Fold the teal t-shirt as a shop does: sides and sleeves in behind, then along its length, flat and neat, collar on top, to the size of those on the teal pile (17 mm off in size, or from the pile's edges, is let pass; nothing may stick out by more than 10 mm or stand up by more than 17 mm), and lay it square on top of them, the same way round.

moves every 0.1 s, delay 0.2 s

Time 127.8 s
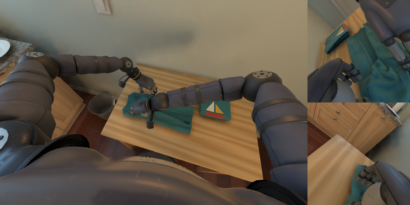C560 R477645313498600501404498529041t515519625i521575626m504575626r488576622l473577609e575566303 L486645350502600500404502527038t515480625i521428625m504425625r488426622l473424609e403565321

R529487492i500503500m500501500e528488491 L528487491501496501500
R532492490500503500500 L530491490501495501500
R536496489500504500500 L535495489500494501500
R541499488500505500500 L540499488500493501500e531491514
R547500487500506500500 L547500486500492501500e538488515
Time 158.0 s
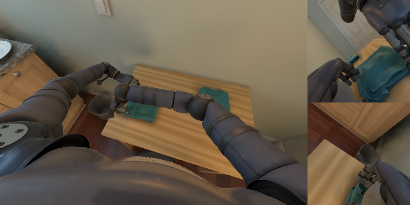C560 R452650319526596490410528534047t515515624i521577625m504577625r487577622l472578610e538588297 L463650358549584476425554537047t515485624i521423625m504422625r488424622l472423610e409586315

R497499500501500503500 L497499500
R497500501501500502500 L496499500
R497500501501500502500 L496500501
R497500500501500503500 L496500501
R497499500501500503500 L497500501
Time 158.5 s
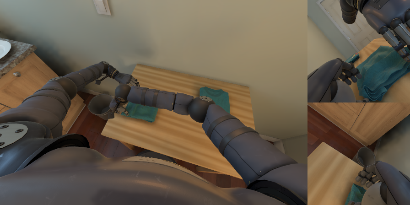C560 R450650320522597492409523534045t515517625i521577625m504577625r487577622l473579610e538589296 L462650358549584476425554537045t515484624i521423625m504423625r487423621l473421609e408586315

R497499501501500502500 L497499501
R497499501501500503500 L496499500500499501500
R496499501501500504500 L495498500501498502500
R495498501502500504500 L494498501501498503500
R495497501502500504500 L494497501501498503500
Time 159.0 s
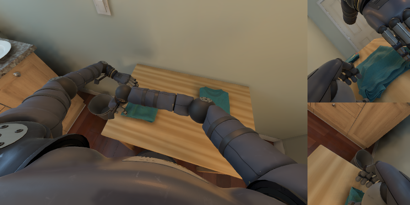C560 R448649320517598493408518534045t515517625i521577625m504577625r487577622l473579610e539590295 L459649358549584477424554537045t515484624i521423625m504423625r487423621l473421609e408586315

R496496501501500504500 L494496501501498503500
R496496500501500503500 L495495501501498502500
R496495500502500504500 L496494501501497502500
R498494500502500504500 L498494500501497503500
R500493500501501502500 L499493499502498504500
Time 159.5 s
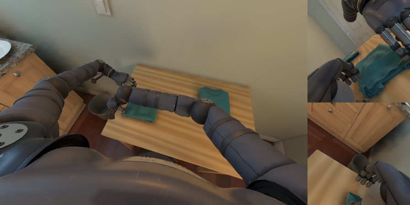C560 R445648321510599496407511535045t515517625i521577625m504577625r487577622l473579610e540591295 L456648359545587480420549535045t515484624i521423625m504423625r487423621l473421609e402583313

R500492499500501501500 L500492500502498504500
R501490500500501501500 L500489500502497504500
R502488500500501501500 L501487499502497504500
R503486500e505489507 L501485499501497504500
R503484499500501500500e505487508 L501484499501497504500
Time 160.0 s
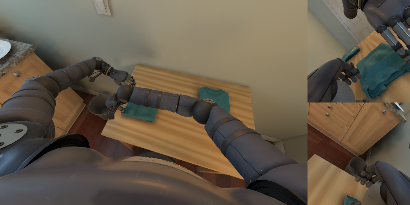C560 R445644321506600498407506536045t515517625i521577625m504577625r487577622l473579610e542591295 L455645359540590484416543533045t515484624i521423625m504423625r487423621l473421609e395580311

R504483499500502500500e506491506 L501482500502497504500
R504483498 L500483499502497504500
R503489499 L500489499
R501496500
R500500500500500500500
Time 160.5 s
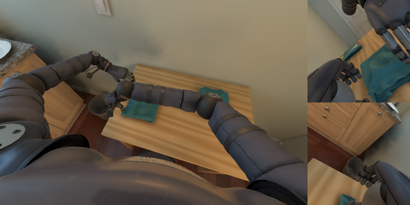C560 R446636320505600498408506538045t515517625i521577625m504577625r487577622l473579610e545587298 L455636359533594490411535529045t515484624i521423625m504423625r487423621l473421609e388573308

hold
R501500500 L502500500
R506500499501500501500 L507499498500500502500
R512500498501499501500 L512499496501500503500
R518500496500499502500 L517500494501500504500
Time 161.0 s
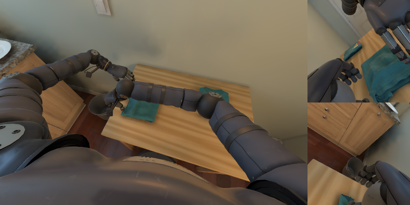C560 R447635320505600498408506538045t515517625i521577625m504577625r487577622l473579610e546587298 L456635359533594490411534528045t515484624i521423625m504423625r487423621l473421609e388573308

R521500496500498502500 L520500493502499504500e501496503
R523500496501498502500 L524499493502499505500e503495505
R525500496501498502500 L525499492502500506500e505496506
R527501495501498502500 L528500491502500506500e507497508
R529501495501498503500 L530500491502499506500
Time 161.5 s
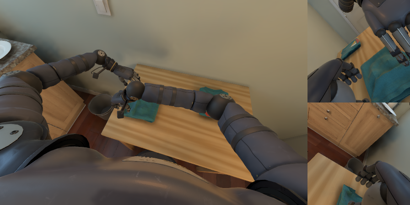C560 R456635319502600499407502536045t515517625i521577625m504577625r487577622l473579610e556588297 L465635356526596492408527528045t515484624i521423625m504423625r487423621l473421609e389572309

R530501495501498503500 L531501491502499506500
R531501495500497503500 L531501490502499507500
R530502495500497503500 L531502490502499507500
R530504495501498502500 L532502491502500507500
R530506495501499502500 L531505490502500507500e521496515
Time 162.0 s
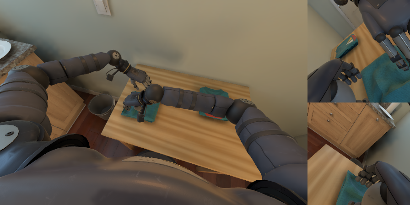C560 R471635316497600501405496532045t515517625i521577625m504577625r487577622l473579610e574590293 L480635352514599496405514528045t515484624i521423625m504423625r487423621l473421609e394570314

R529507496500499503500 L529507491503499507500
R527508496500498503500 L527508491503499506500
R524509496501498502500e524496487 L525508492502500506500
R522509497501499502500 L522508493501500505500
R520508497500499502500 L520508494501499505500
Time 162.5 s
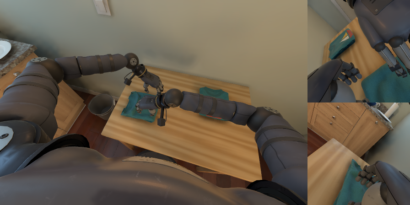C560 R486638314491600502405491529045t515517625i521577625m504577625r487577622l473579610e590590285 L495639347501600500404501527045t515484624i521423625m504423625r487423621l473421609e405569321

R517507497500499501500 L517507494502499504500
R513506498500499501500 L514505496502500503500
R507504499 L507503497
R503501500500500500500 L502501499
R500500500 L500500500500500500500
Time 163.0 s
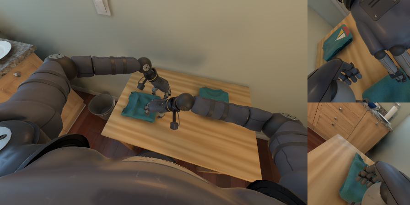C560 R496642313488599503404488527045t515517625i521577625m504577625r487577622l473579610e599588279 L505643344492600503404492527045t515484624i521423625m504423625r487423621l473421609e415570326

hold
L500500500
R500503500 L500503501
R500506500 L500506501
R500509500 L500508500
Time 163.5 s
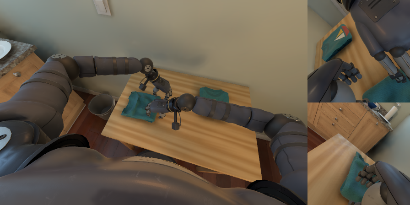C560 R497643313488599503404488527045t515517625i521577625m504577625r487577622l473579610e600588278 L506643344492600503404491527045t515484624i521423625m504423625r487423621l473421609e417570326

R500510500 L500510501
R500511499 L500511501e503503500
R500512500 L501512501e504503500
R501513500 L500513501
R501513500 L500513500
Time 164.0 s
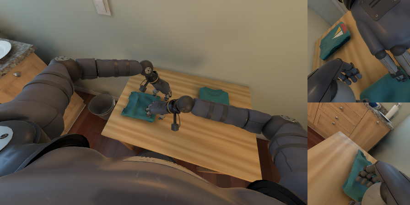C560 R497647313488599503404488527045t515517625i521577625m504577625r487577622l473579610e599590278 L506647344492600503404491527045t515484624i521423625m504423625r487423621l473421609e418572326

R500512500 L500512501
R500510500 L500510501
R500509500 L500509501
R500507500 L501507501
hold
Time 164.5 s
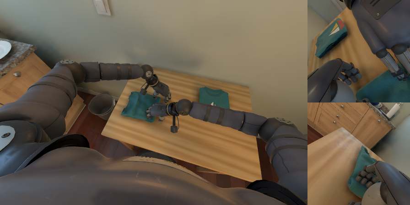C560 R497654313488599503404488527045t515517625i521577625m504577625r487577622l473579610e598592276 L506654345492600503404491527045t515483624i521423625m504423625r487423621l473421609e420576325

R501503500 Lt499499500
Rm501500500
L499502500
hold
Ri500501500 Lt499498500
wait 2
Rt500500499m500499500 Lt499498500
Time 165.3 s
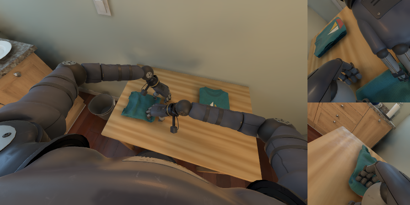C560 R497655313488599503404487527046t515517624i521577625m504577625r487577622l473579610e598593277 L506655345492600503404491527046t515484624i521423625m504423625r487423621l473421609e420577325

hold
Rt500502500i500498500m500498500r500498500 Lt499497500i500501500m500502500r500501500l500501500
R500502500500500501500t500504500i500495500m500495500r500494500l500497500 L498502501500500501500t499495500i500505500m500505500r500505500l500505500
R498502501501500503500i500495500 L496502501500500503500t500495500m500505500
R498502501501500503500t500504500i500495500m500495500r500494500 L496501501501500503500t500495500i500505500m500505500r500505500l500505500
R498502501500500503500i500495500m500495500r500494500l500497500 L497501501501500502500t500496500i500504500m500505500r500504500l500505500
R498503501500500503500t500504500i500495500m500495500r500494500 L497502501500500502500t500496500i500505500m500505500r500504500l500505500
R498503501501500503500t500504500i500495500m500495500r500494499l500497500 L496502501500500503500t500496500i500504500m500505500r500504500l500505500
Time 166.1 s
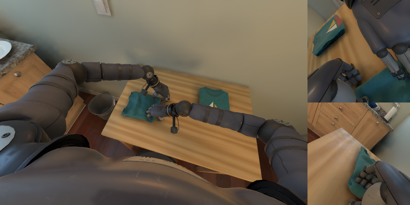C560 R496655313484599505405483526036t515520624i521572625m504572625r487570622l473576610e598594276 L505655346488599504404487526035t515479624i521429625m504430625r487429621l473427609e420576326

R498503500501500503500i500495500m500495500r500494499l500497500 L496502501501500503500t500496500i500504500m500505500r500504500l500505500
R498503501501500504500t500504500i500494500m500495500r500494500l500496500 L496502501501500503500t500496500i500505500m500505500r500504500l500505500
R498503501501500505500t500504500i500494500m500495500r500495500l500496500 L496502501501500504500t499496500m500505500r500504500l500505500
R498504500501500506500t500504500i500494500m500495500r500495500l500495500 L496502501501500504500t499496500i500505500m500506500r500504500l500505500
R497504500502500507500t500504501i500494500m500495500r500494500l500495499 L497502501501500505500t500496500i500505500m500506500r500504500l500505500
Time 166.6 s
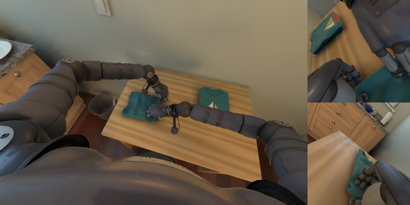C560 R494655314478597506406477526024t515525624i521564626m504564625r487561622l472570610e598594275 L503655346483598505405482526021t515473624i521436625m504438626r487435621l472435609e421574326

R498504500502500508500i500493500m500495500r500495500l500494499 L497502501501500506500t500496500i500505500m500506499r500504500l500505500
R498504500502500508500t500504500i500493499m500495500r500494500l500495500 L497502501502500507500t500495500i500505500m500507499r500504500l500505500
R499505500502500507500t500506500i500492499m500495500r500494500l500495500e502495503 L497502502502500506500t500494500i500506500r500504500l500505500
R499505501t500506500i500492499m500494500r500494499l500495500 L497502502t500493500i500506500m500506500r500504500l500506500
R499505501500501502500t500505500i500493499m500494500r500495499l500495500 Lt500493500i500507500m500506500r500505500l500506500
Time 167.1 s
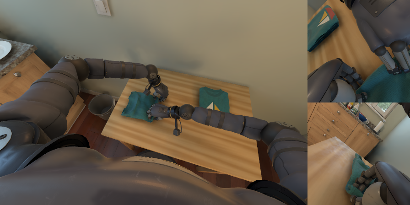C560 R493655314466594509410465525013t515529625i521557626m504558626r487554622l472563609e600594274 L502655346475596507407473526013t515470625i521441626m504444626r487441621l472442609e424572328

Rt500500499i500493498m500494499l500495500 L498502501500500501500t500491499i500508499m500506499r500505500l501505500
Ri499496499m500493499l500495500 Lt500496499i500509498r500505500
Rt502514496i498490496m500495497l500493500 Lt501481494i499511496m501506497r500506500
Rt503530489i498483493m501492495 Lt504465486i497518493m501510495
Rt506543479i497477488m501489492 Lt506452475i496524488m502514492
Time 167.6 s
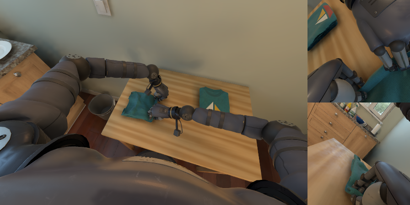C560 R493655315462592511411461525006t514531624i521551626m504551627r487549622l472554609e600593275 L502655347471595508408470525005t515469626i522447626m504450627r487449622l473450609e425572328

Rt507543478i500476488m501489493 Lt506453475i495524488
Lt506453474m503515492
Rt507542478i498474487m503488494 Li496525487
Rr501497499 Lt507453474
R501504499499499498500t505534484i498480491m501492496r500501500l499504501 L500502501500500499500t506461481i498519491m502509494r500496501l498496501
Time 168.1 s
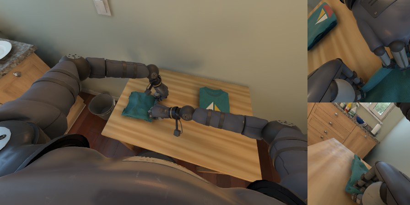C560 R493655315462592511412461525003t514534624i521552626m503552625r487550622l472549609e600593275 L502655346471595508408470525001t514465625i522448626m502450627r487453621l473451609e425572328

R503504498499499497500t502512495i500500498m500507499r501508500l498514502 L501502500499500498500t503487494i499499498m501492498r499485502l496486502
R504503497498500496500t500488500i499518500m500519500r499524499l500526500 L502501500499500497500t501513499i500481500m501478499r499476501l499476501
R504502498498500496500t500481501i499521500m500523500r501520499 L503500500499500496500t501521500i500478499m501475500r500475500l502477499
R503500498498500496500t500477501i499522498m500519499 L504499499499500496500t501522500i500479499m501481500r501486499
R504500499499500496500t500479501i500512498m500510499r501508499l501507499 L503500498499500497500t501516499i500481499m500488500r501493499l502493498
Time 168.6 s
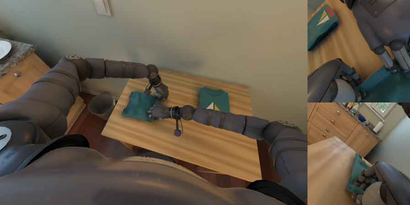C560 R494655314466594510410465525017t515533623i521563626m504565625r486566622l471569611e601593274 L503655346474596507407473526017t515469624i521439625m504435625r486434623l470432611e425572328

R504500499499500496500t500481500i500503499m500502500 L503500499499500497500t500504500i500486499m500493500
R504500499499500496500t500484500m500498500r500503500 L503499499499500497500t500498500e498499500
R503500499498500496500t500487500m500498500 L502498499499500497500m500499500
R503499499499500496500m500499500 L502497499499500497500i501501501m500503500
R502497500499500496500t499494501 L502496500499500497500i500506501
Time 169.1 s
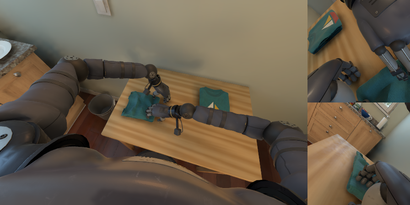C560 R496654313472596508408471526050t516513623i521578625m504577625r487577621l472579609e601592274 L505654345480598506406479526052t515485624i521416624m504420625r487423622l473421609e423573327

R500496500499500497500t499499501 L501496500499500497500i500507501
R499493500499500497500t500507501 L501494500499500497500
R500491499499500496500t500510500 L502492499499500496500i500503500
R500490500499500496500t500509500 L501491500499500496500
R500490500499500496500 L500491500499500496500i500501500
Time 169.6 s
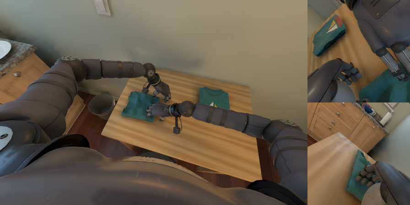C560 R496652313479598506406478526052t515510624i521577625m504577625r487577622l472580609e600592275 L506652345486599504405485526046t515484624i521422625m504423625r487423622l473421609e421573327

R499491500499500497500 L500490500499500496500
R499493500499500498500 L499490500499500497500
R499493500499500498500 L495490500499500497500
R499493500 L492489499499500497500
R498493500500500499500 L488489499499500497500
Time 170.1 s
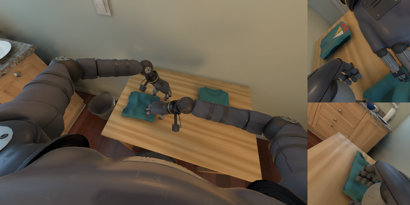C560 R496647313485599504405484527046t515517624i521577625m504577625r487577622l472580609e600590277 L506647345493600502404492527046t515484624i521423625m504423625r487423622l473421609e418572326

R498494500 L485489500499500497500
R498494501 L482489500499500497500
R498494501500500499500 L481488500499500497500e479493493
R497494500 L479489499499500497500e479492492
R497495500 L478491499499500497500
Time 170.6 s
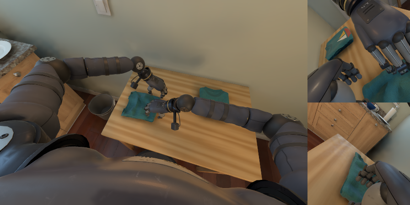C560 R496644313486599504405486527046t515517624i521577625m504577625r487577622l472580609e599589278 L498641345499600501404498527046t515484624i521423625m504423625r487423622l473421609e409571323

R498497500500500499500 L477493499499500497500
R498498500 L477494499499500497500
R498498501 L478496499499500497500
L479499498499500498500
L479501498499500498500
